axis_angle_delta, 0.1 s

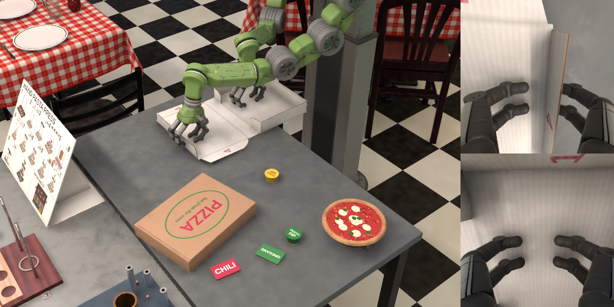R 326 -42 -1, 1 1 -100, -100 0 -1, 44, tips 19 -28 129, 18 32 129, -18 32 130, -18 -28 129. L 652 40 16, 22 -1 -98, 98 -1 22, 33, tips 18 29 132, 18 -20 129, -18 -20 129, -18 30 131. Base. Camera 1422 1418 1241, -44 -64 -63, -81 59 -3

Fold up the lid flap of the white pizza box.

right position: -0.1 -0.2 -1.4; rotation: -0.50 0.48 -0.72 0.8; gripper: 4.7; thumb: 0.0 -0.3 0.3; index: 0.0 -0.2 0.4; middle: 0.0 0.0 0.4; ring: 0.0 -0.8 0.5
left position: -1.9 -0.1 -0.3; rotation: 0.04 1.00 0.02 2.3; gripper: 2.1; thumb: 0.0 -0.5 -0.2; index: 0.0 -0.3 0.1; middle: 0.0 -0.3 0.1; ring: 0.0 -0.6 -0.1
base: 0.0 0.0 0.0
